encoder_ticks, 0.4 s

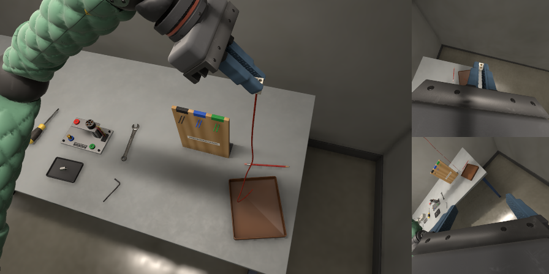R joints 84 43 -49 105 -72 75 16, 747 -86 438, 17 78 -60, 80 -46 -37, 110. L joints -19 122 56 76 -70 81 7, 743 599 723, 71 -8 -70, -12 -99 0, 9. Torso joints 571. Camera 745 319 1038, -15 49 -86, 98 17 -7
3008,2533,1491,3244,1229,2896,2226,110,1827,3435,2686,2908,1255,2966,2128,9,571

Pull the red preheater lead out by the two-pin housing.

3008,2533,1490,3244,1229,2896,2226,110,1827,3435,2687,2908,1255,2966,2128,0,571
